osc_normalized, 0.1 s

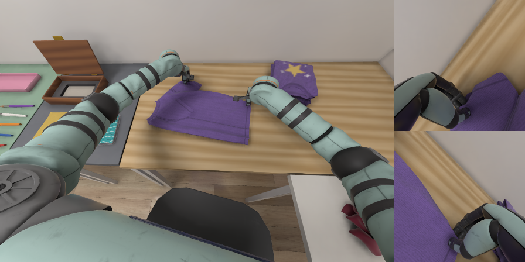R 610 -73 11, 0 0 -100, 100 2 0, 4, tips 14 33 102, 17 50 105, 4 50 105. L 679 236 12, 1 0 -100, -100 -2 -1, 5, tips 13 -32 103, 17 -50 104, 4 -50 104. Base. Head 15 52. Camera 144 19 538, 46 16 -88, 25 -97 -4

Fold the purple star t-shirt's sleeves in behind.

[0.000, 0.000, 0.000, 0.000, 0.000, 0.000, 0.51, -0.001, -0.009, 0.002, 0.000, 0.000, 0.000, 0.000, 0.000, 0.000, 0.000, 0.000, 0.000, 0.000, 0.000, 0.000, 0.53, 0.005, 0.006, 0.001, 0.000, 0.000, 0.000, 0.000, -0.003, 0.007, 0.000, 0.000, 0.000, 0.000, 0.000]
